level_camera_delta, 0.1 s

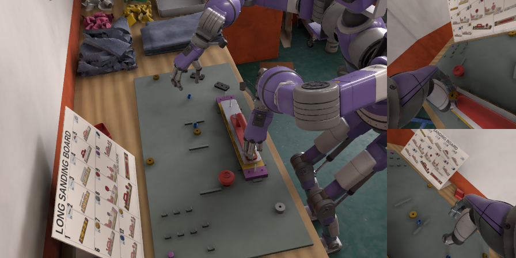R -68 765 1019, 0 100 0, -91 0 -42, 48, tips 15 17 124, 23 80 126, 6 81 125, -10 40 66. L 124 843 762, 0 100 0, 40 0 92, 18, tips 16 -30 124, 23 -63 125, 7 -63 125, -10 -43 56. Base. Camera 915, -5 70 72, 100 7 0

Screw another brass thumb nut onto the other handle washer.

R510517450500479500493t500502500i500495500m500495500r500500500 L500500500500500500485t502484495i499508497m499508496r500500500 B500500500
